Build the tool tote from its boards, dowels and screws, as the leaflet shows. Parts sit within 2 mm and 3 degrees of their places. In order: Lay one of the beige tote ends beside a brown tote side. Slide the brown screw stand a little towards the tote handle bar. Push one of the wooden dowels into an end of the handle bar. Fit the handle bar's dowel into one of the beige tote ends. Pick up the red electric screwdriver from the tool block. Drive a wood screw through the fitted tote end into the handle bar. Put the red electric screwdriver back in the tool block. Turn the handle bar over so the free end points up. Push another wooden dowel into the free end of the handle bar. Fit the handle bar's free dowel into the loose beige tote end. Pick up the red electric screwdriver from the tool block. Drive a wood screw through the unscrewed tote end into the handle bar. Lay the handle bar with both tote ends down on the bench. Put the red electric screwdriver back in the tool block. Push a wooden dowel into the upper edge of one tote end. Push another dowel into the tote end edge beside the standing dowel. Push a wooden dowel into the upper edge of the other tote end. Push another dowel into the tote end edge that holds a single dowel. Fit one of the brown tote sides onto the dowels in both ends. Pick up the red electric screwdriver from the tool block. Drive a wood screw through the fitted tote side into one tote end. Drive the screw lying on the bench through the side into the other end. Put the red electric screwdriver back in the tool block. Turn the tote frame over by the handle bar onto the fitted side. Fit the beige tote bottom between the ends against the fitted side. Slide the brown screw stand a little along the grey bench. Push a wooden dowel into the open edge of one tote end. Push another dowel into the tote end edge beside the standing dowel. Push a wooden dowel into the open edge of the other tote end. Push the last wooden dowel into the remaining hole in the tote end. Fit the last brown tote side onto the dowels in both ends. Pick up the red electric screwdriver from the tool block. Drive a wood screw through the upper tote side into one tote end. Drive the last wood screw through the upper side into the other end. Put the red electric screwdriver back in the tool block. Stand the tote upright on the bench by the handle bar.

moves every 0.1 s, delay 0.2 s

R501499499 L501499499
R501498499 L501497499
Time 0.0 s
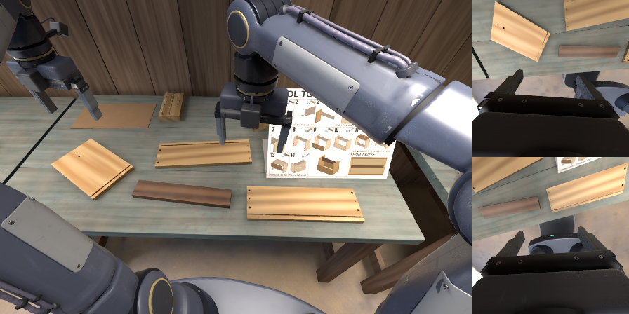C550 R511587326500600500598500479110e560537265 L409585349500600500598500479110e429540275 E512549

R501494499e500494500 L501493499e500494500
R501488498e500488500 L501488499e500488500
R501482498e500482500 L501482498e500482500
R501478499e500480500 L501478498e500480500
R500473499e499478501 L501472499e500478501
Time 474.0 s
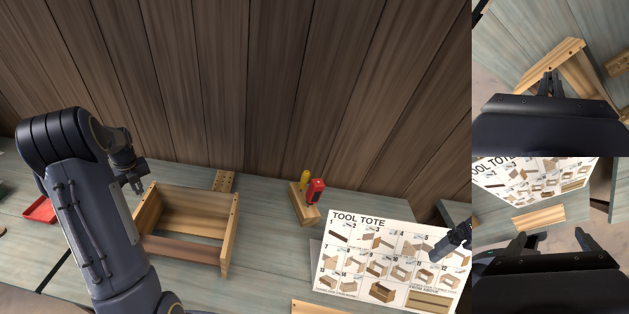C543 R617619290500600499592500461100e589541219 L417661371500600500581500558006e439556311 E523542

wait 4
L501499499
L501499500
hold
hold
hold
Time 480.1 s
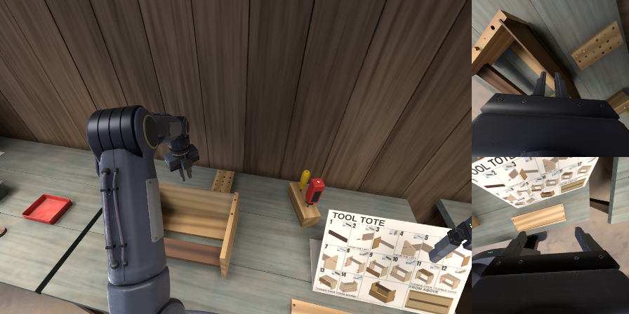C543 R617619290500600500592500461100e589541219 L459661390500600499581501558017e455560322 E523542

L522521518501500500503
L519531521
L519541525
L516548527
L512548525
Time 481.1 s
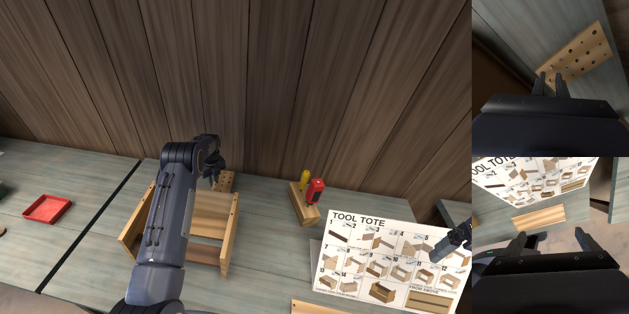C543 R617619290500600500592500461100e589541219 L478697412500600499581501559020e470599345 E523542

hold
hold
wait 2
L499507499
L499514499
L499516499
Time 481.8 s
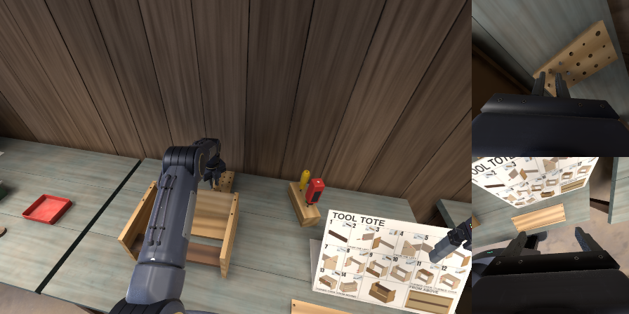C543 R617619290500600500592500461100e589541219 L478700413500600500581500558020e470601346 E523542

L499512499
L499507499
L500502499
hold
L500499498500500500480
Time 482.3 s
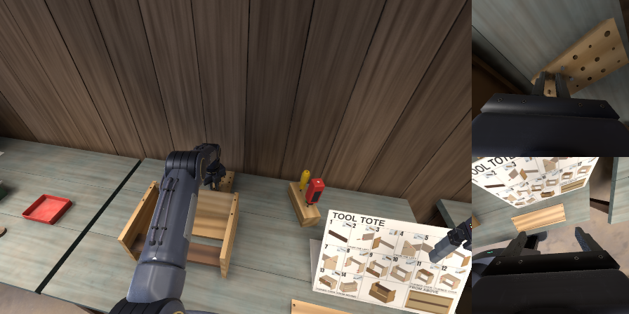C543 R617619290500600500592500461100e589541219 L478707413500600500581500559020e470606347 E523542

hold
hold
hold
hold
hold
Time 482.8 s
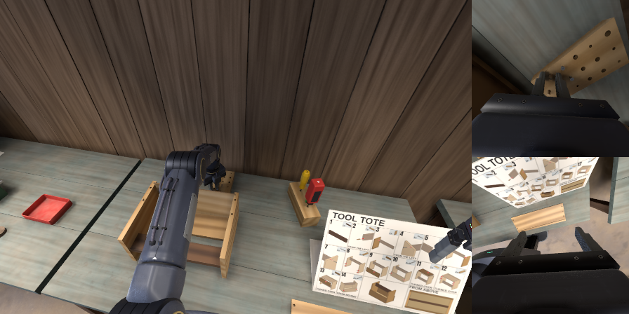C543 R617619290500600500592500461100e589541219 L478707412500600500581500559008e471605346 E523542

hold
hold
L500488500
L500477500
L499468499
L498467498
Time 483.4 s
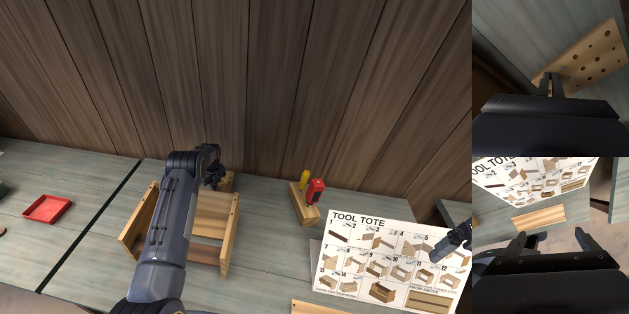C543 R617619290500600499592500461100e589541219 L478704413500600500581500558006e470602346 E523542

L495467497500503500500
L490471494499506500500
L481468490500509499500
L472466486500512500500
L464462483500514500500
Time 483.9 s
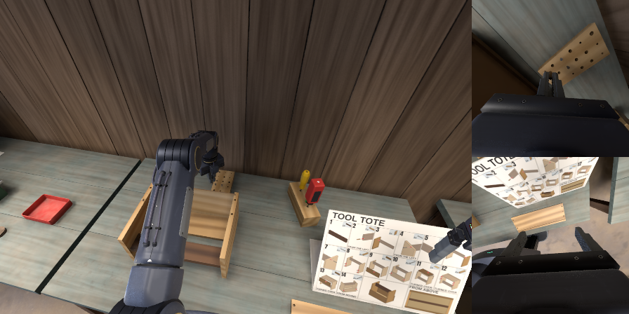C543 R617619290500600499592500461100e589541219 L475687411500600500584500554006e467589342 E523542

L459461481499515500500
L455462479499515500500
L456467479499515500500
L463474482500513500500
L470480485500511500500
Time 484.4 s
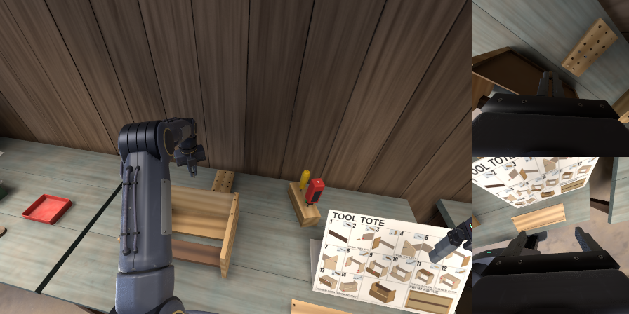C543 R617619290500600499592500461100e589541219 L454668402500600500595500530006e453571331 E523542

L469482485499511500500
L462481482499513500500
L456483480500515500500
L453486478500517500500
L460495481500516500500
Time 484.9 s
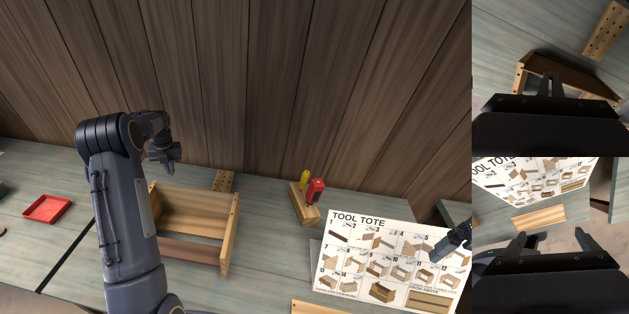C543 R617619290500600499592500461100e589541219 L436658394500600500600500507006e442564322 E523542

L471503486500514500500
L484511492500508500500
L495514497
L500510499
L500503499
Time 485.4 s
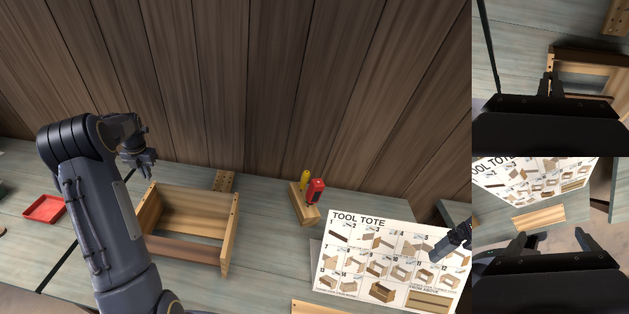C543 R617619290500600500592500461100e589541219 L420659387501600499599499484006e436564320 E523542

hold
hold
hold
L500505498500501500500
L500511497
L500513497
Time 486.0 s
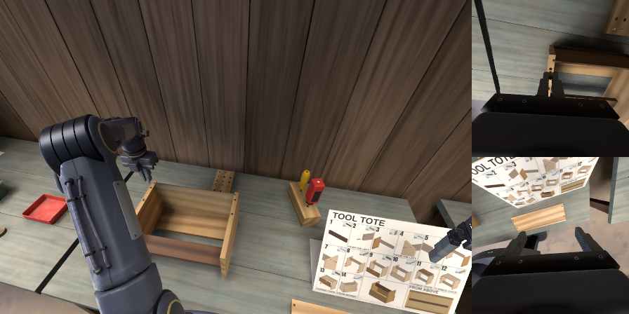C543 R617619290500600500592500461100e589541219 L420661387500600500599499485006e436564320 E523542

L500511498
L500510499
L500508499
L501505499
L500502499
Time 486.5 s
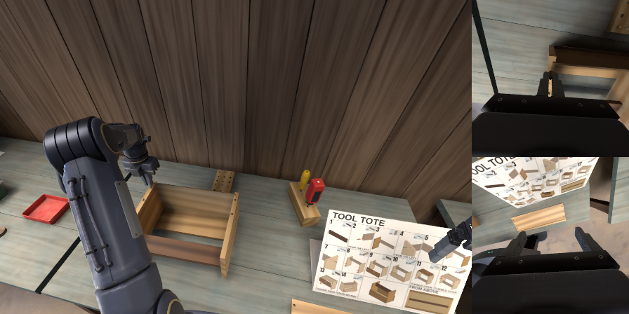C543 R617619290500600500592500461100e589541219 L420667386501600499599499484006e435567322 E523542

hold
hold
L500504498
L500505498500500500510
L500505498500500500507
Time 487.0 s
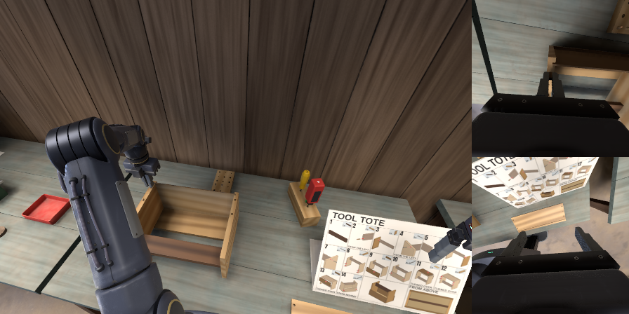C543 R617619290500600500592500461100e589541219 L420668386500600500599500484006e435567322 E523542

hold
hold
hold
hold
L500497499
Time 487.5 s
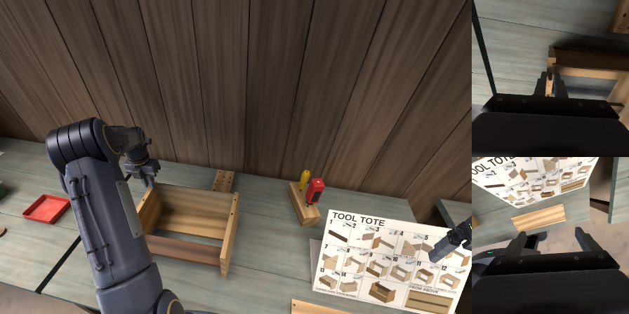C543 R617619290500600499592500461100e589541219 L420669386500600500599500484013e435567322 E523542

L500490499
L500483500
L500482499
L500486499
L495494499
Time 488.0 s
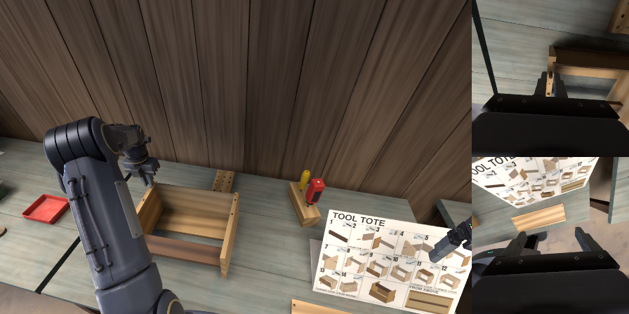C543 R617619290500600500592500461100e589541219 L420665386500600500599500484013e436565321 E523542

L491503500
L493512500
L498515500
L500514499
L500516499500500501500
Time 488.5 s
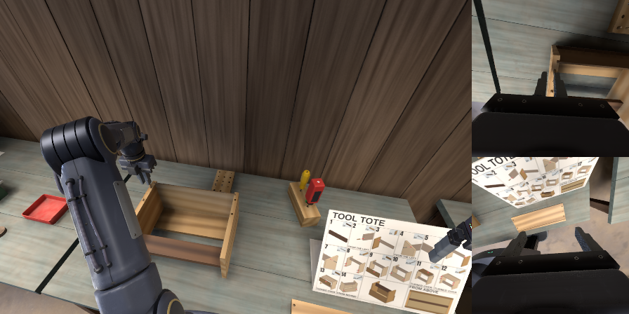C543 R617619290500600500592500461100e589541219 L417665387500600500599500484013e435567322 E523542

L500517499
L500518499
L500520499
L500522499
L500524499e495510506
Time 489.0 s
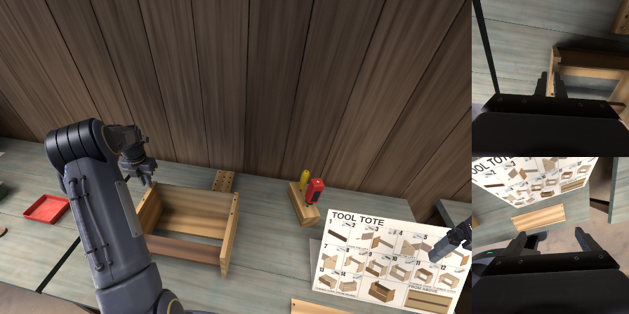C542 R617619290499600500592500461100e589542220 L417668388500600501599500484013e434568324 E523542

L500525499e496510506
hold
hold
hold
L500512499
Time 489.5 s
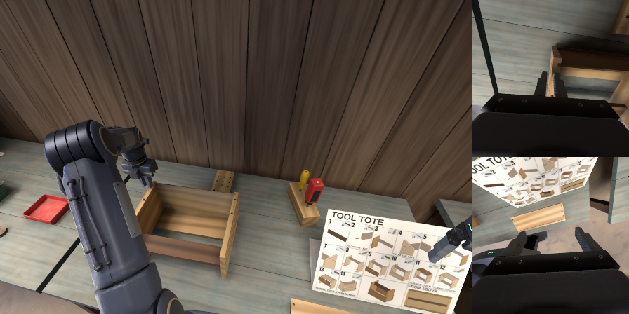C542 R617619290499600500592500461100e589542221 L417669388500600501599500484013e432569324 E523542

L500500499
L501487499
L503474500501498501500
L512473505501492500500
L524484512500484500503
L537498519499477500500
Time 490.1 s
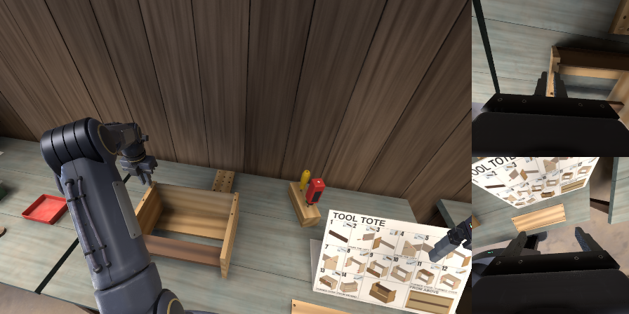C543 R618619290500600499592500461100e589541219 L418664387500600500599500485013e434566320 E523542

L544506522500473500504
L541509517500475500500
L535510513500479500500
L533512511500480500500
L536516510500480500500
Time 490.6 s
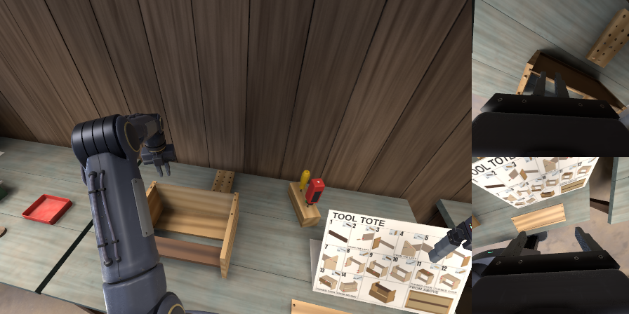C543 R617619290500600499592500461100e589541219 L438663397500600499596500528017e446569328 E523542

L543521510501477500500
L548527510501474500503
L551531508500473500500
L551535506500473500500
L548536503501475500500
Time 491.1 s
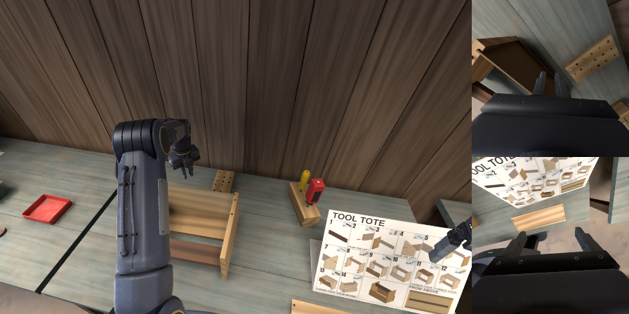C543 R617619290500600500592500461100e589541219 L460675403500600499576500565017e461577336 E523542

L543536501501477500500
L534533499501482500500
L525529499500487500500
L513523500501493500500
L504518499
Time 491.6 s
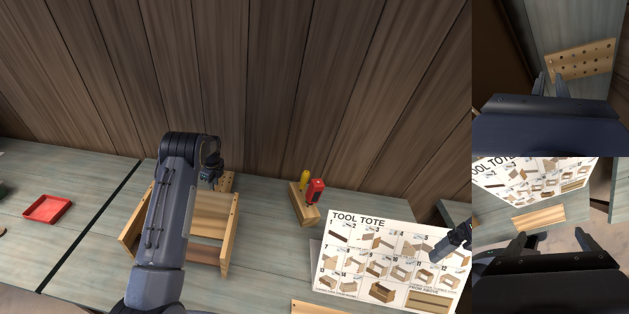C543 R617619290500600500592500461100e589541219 L482693404500600500545500590020e476589341 E523542

L500510499
L499503499
hold
hold
hold
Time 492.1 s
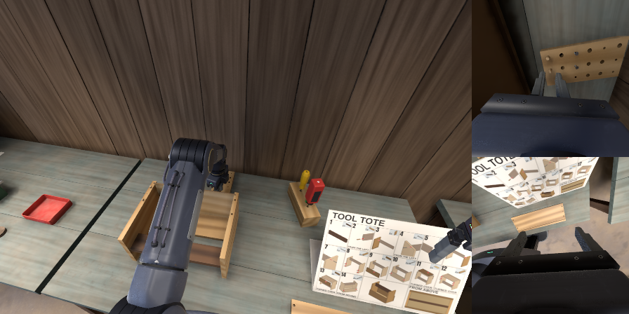C543 R617619290500600500592500461100e589541219 L484700404500600500541500591020e477593342 E523542

L500506499
L499513499
L499516499
L499513500500500500500
L500507499
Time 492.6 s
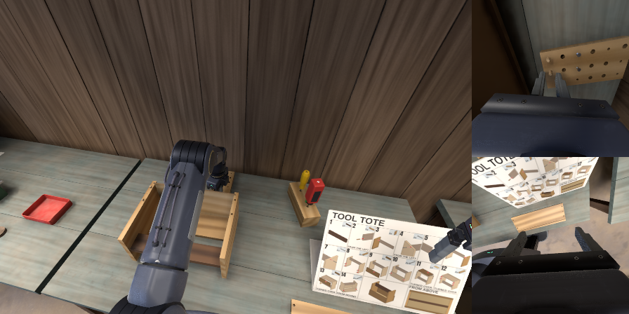C543 R617619290500600500592500461100e589541219 L484704404500600500541500591020e477596344 E523542

hold
L500499499
L500499499500500500480
hold
hold
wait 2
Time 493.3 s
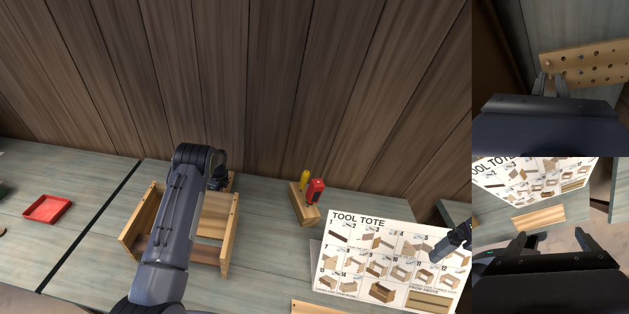C543 R617619290500600500592500461100e589541219 L484706404500600500541500591020e477597344 E523542

hold
hold
hold
hold
L499489499
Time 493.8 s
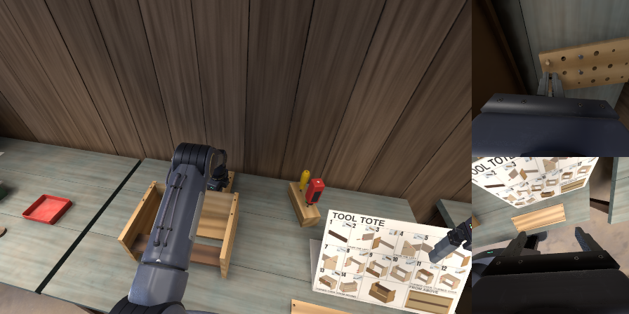C543 R617619290500600500592500461100e589541219 L484706404500600500541500591006e477597344 E523542

L499477499
L500469499
L500467498
L503465495500502500500
L507461490500504501500
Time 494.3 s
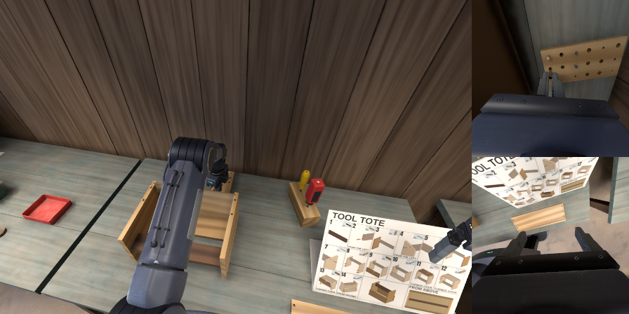C543 R617619290500600500592500461100e589541219 L484695404500600500541500591006e477589341 E523542

L510456483500507501500
L514450477500509501500
L516450471500510501500
L516452466500511501500
L515458460499513501500
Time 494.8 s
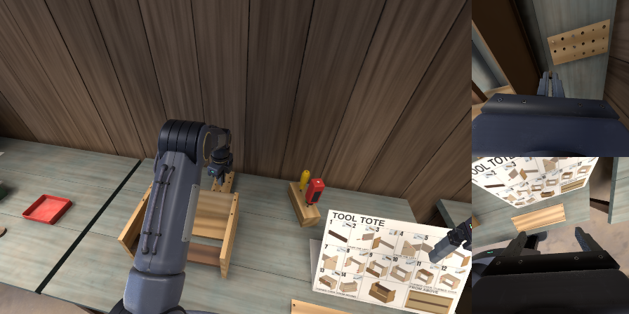C543 R617619290500600499592500461100e589541219 L490672394499600501553500585006e478569330 E523542

L514465457499513500500
L512474459499512500500
L508484464499510500500
L507492464499510499500
L506496462499511499500
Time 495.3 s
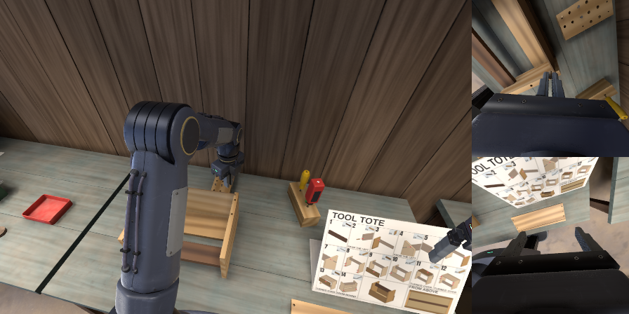C543 R617619290500600500592500461100e589541219 L497655374498600501570500571006e474552313 E523542

L505502461499511499500
L504508465499509499500
L502514478499505499500
L500516491500502500500
L499510498
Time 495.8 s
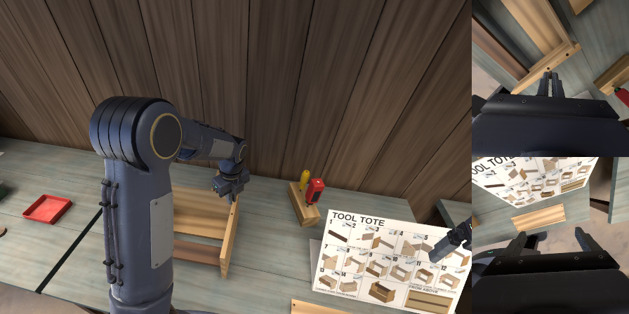C543 R617619290500600500592500461100e589541220 L500658357500600500581500559006e471547306 E523542

hold
hold
hold
hold
hold
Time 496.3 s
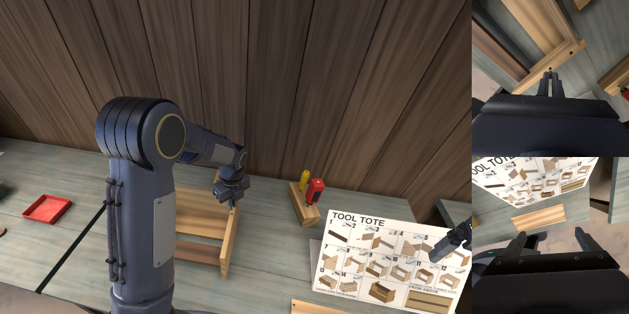C543 R617619290500600500592500461100e589541219 L500661357500600500581500559006e472548307 E523542

hold
L499500500
hold
L499500499
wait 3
L499505499
L500510498
L500512498
L500511498
L499510498
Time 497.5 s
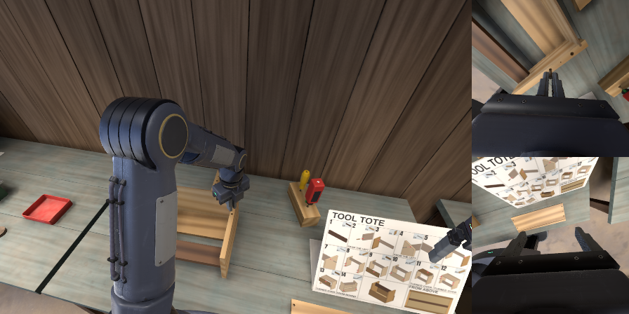C543 R617619290500600500592500461100e589541219 L500663356500600500581500559006e473549309 E523542

L499508498
L499505499
hold
hold
L499504499
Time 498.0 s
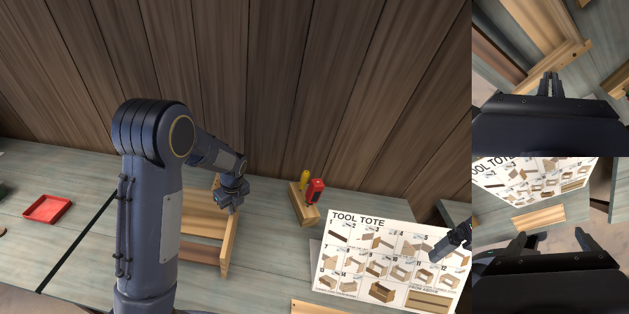C543 R617619290500600500592500461100e589541219 L500667356500600500581500559006e474550311 E523542

L499506499500500500510
L499506499500500500507
hold
hold
L499498499
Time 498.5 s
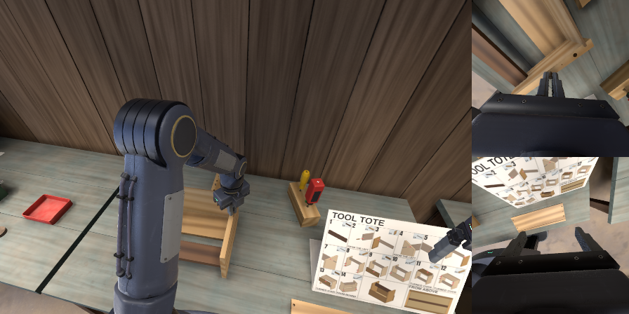C543 R617619290500600500592500461100e589541219 L500669356500600500581500559016e475551311 E523542

L499490499
L499483500
L499482500
L498486499
L495496497499500500500
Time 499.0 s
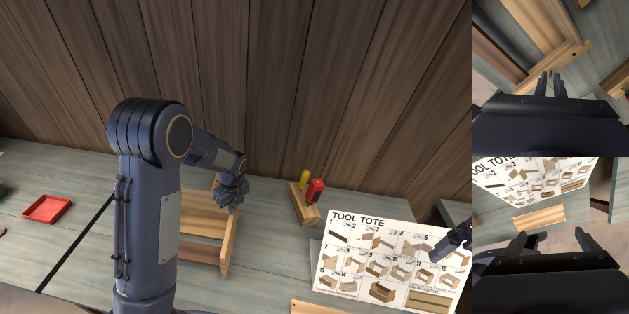C543 R617619290500600500592500461100e589541219 L500664356500600501581500559013e473549308 E523542

L493504495
L494512495
L497516498
L499515499
L499515499
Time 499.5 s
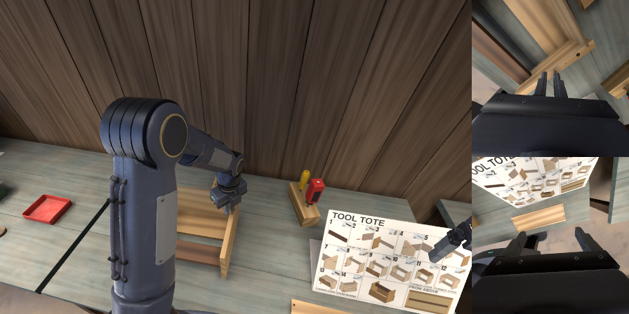C542 R617619290500600500592500461100e589542220 L498666355500600500581500559013e472549309 E523542

L499516499
L499518499
L499519499
L499520499
hold
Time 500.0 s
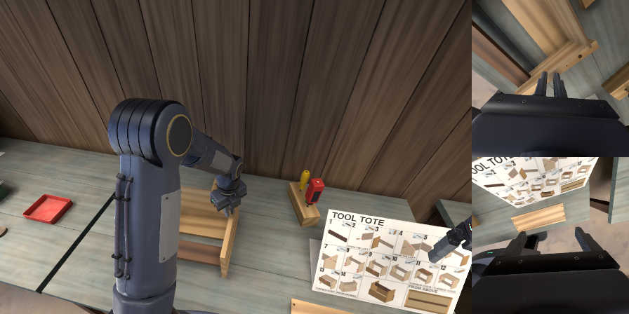C542 R617619290500600500592500461100e589542221 L498669356501600501581499559013e473550312 E523542

L499518499
L501501502500500500500
R500500501
hold
hold
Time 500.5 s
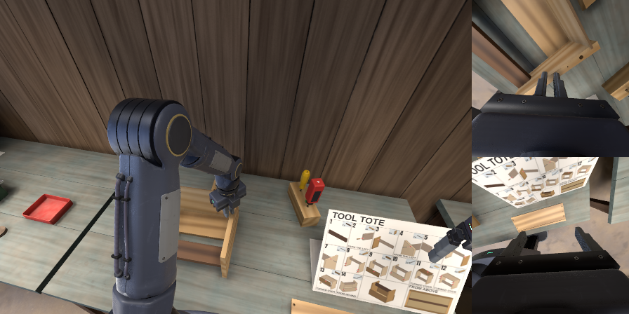C543 R617619290500600500592500461100e589542220 L498669356501600501581499559013e473550311 E523542

hold
hold
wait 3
L499489498
L499477498
L499468500
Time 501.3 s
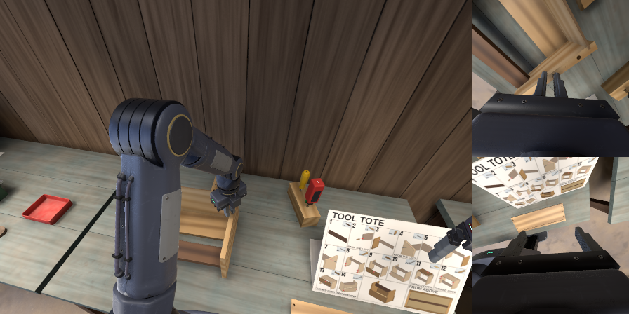C543 R617619290500600500592500461100e589541219 L498667355501600501581499559013e473549310 E523542

L498468503500499500500
L497480520501496501500
L495494538501492502504
L492503551501488502500
L489505554501487501505
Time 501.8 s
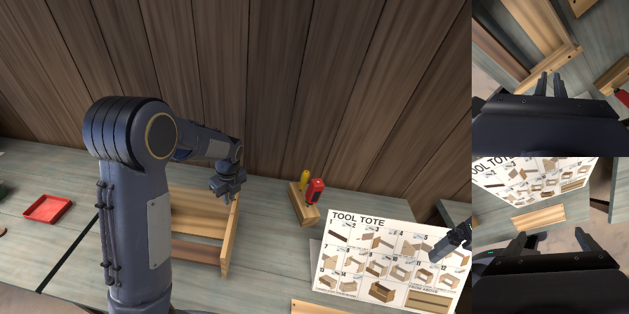C542 R617619290500600500592500461100e589542220 L497656364499600502577499564013e471548308 E523542

L487505546501489501500
L487507537500490500500
L485514534500490500500
L482524536500489500500
L479537535500488499500
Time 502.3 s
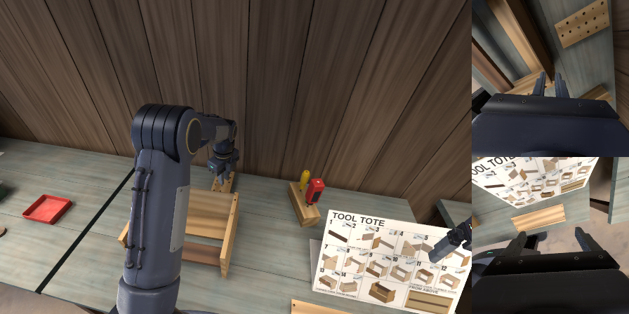C543 R617619290500600500592500461100e589541219 L490660388498600501562501578018e476560322 E523542

L477548532501488498500
L478554525501489498500
L480555518500490499500
L484549512500493499500
L489541507501495499500
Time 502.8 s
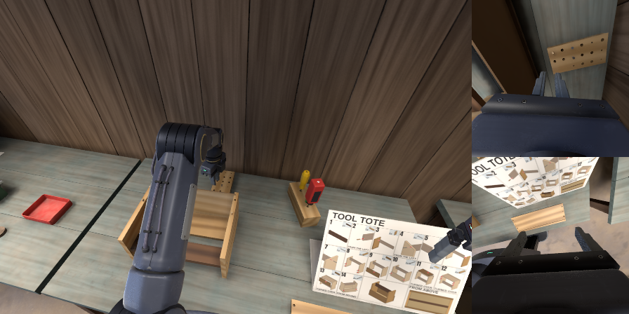C543 R617619290500600500592500461100e589541219 L481682402499600500546500589018e475577336 E523542

L495529504
L499521500
L500511499
L500503499500500500500
hold
